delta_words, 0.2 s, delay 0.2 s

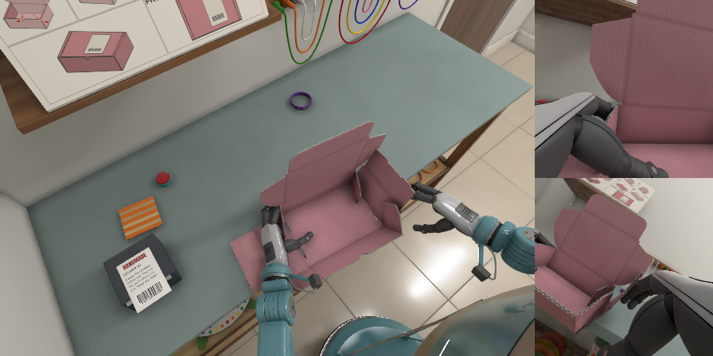R 331 685 316, -50 81 32, -45 -55 70, 71, tips 15 4 125, 21 89 126, 4 91 125. L 47 726 310, 48 52 70, 61 38 -70, 92, tips 33 5 124, 21 -101 125, 4 -101 125. Base. Camera 1547, -2 86 52, 100 2 0

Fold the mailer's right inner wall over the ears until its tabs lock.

R left 30 down 11 near 17 tipnear 19 cw 5 tipleft 9 open 1t500500500i500500500m500500500 L right 2 down 19 tipleft 4 close 15t462494498i502508502m500500500
